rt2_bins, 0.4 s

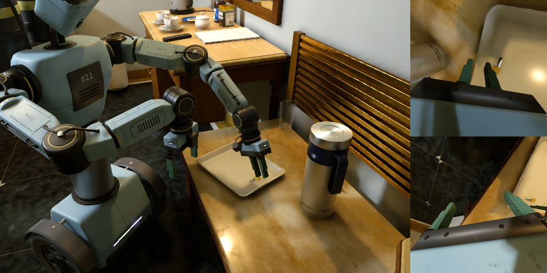R 486 -30 186, 0 0 -100, 0 100 0, 110. L 660 187 55, 40 -18 -90, -82 37 -44, 27. Camera 936 -677 770, -42 74 -53, 88 48 -3

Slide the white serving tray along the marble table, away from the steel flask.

0 128 128 128 128 128 128 0 137 127 109 128 128 130 192
